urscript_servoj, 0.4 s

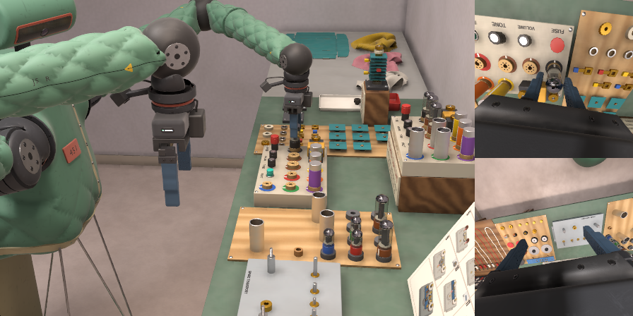R joints 15 118 5 116 124 -96 25, 507 -539 347, 0 0 -100, 0 100 0, 110. L joints 112 55 -109 115 -79 84 -133, 698 263 97, 0 0 -100, 19 98 0, 40. Torso joints 488. Base. Camera 676 -1408 793, -8 90 -42, 100 7 -3
servoj([0.2686, 2.0558, 0.0814, 2.0241, 2.1557, -1.6701, 0.4375]) # right
rq_move(0) # right
servoj([1.9577, 0.9523, -1.8964, 1.9991, -1.3806, 1.4713, -2.3298]) # left
rq_move(161) # left
set_torso([0.488])
set_base([0.000, 0.000, 0.0000])

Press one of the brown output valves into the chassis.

servoj([0.2690, 2.0543, 0.0795, 2.0255, 2.1539, -1.6688, 0.4381]) # right
servoj([2.0076, 0.9329, -1.8743, 1.9757, -1.3221, 1.5199, -2.3251]) # left
set_torso([0.489])
